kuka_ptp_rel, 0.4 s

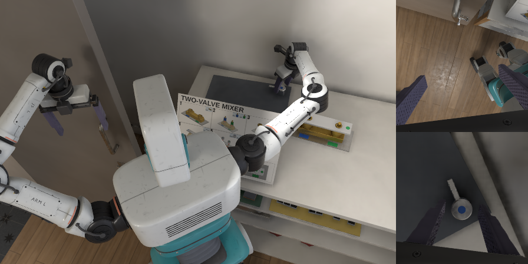R joints 90 77 -104 57 -75 69 145, 459 -652 54, 20 4 -98, 21 -98 0, 58. L joints 157 38 -113 96 -38 106 -144, 330 190 444, 0 0 -100, -34 -94 0, 128. Torso joints 395. Base. Camera -458 91 1337, 55 -19 -81, -43 -90 -8

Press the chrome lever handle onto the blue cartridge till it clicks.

R: PTP_REL {A1 1.06, A2 -1.12, A3 -6.15, A4 -1.06, A5 3.93, A6 -3.86, A7 -1.34}
R: GRIP(18.4)
L: PTP_REL {A1 0.01, A2 -0.04, A3 0.01, A4 -0.07, A5 0.02, A6 0.04, A7 -0.02}
